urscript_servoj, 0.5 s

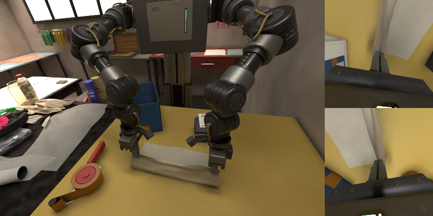R joints 83 3 -123 67 -56 3 -107, 575 -91 874, 5 0 -100, 100 -9 5, 2. L joints 83 17 -122 67 -54 3 50, 602 213 875, 6 0 -100, -99 9 -6, 2. Torso joints 863. Base. Camera 957 141 1366, -81 -22 -54, -20 98 -8
servoj([1.4449, 0.0487, -2.1438, 1.1659, -0.9695, 0.0553, -1.8704]) # right
rq_move(251) # right
servoj([1.4463, 0.2898, -2.1232, 1.1779, -0.9461, 0.0563, 0.8696]) # left
rq_move(250) # left
set_torso([0.863])
set_base([0.000, 0.000, 0.0000])

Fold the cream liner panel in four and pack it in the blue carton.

servoj([1.4242, 0.0690, -2.1348, 1.2516, -0.9760, 0.0121, -1.8221]) # right
rq_move(252) # right
servoj([1.4253, 0.3277, -2.1099, 1.2742, -0.9523, 0.0062, 0.9087]) # left
rq_move(251) # left
set_base([0.000, 0.000, 0.0003])
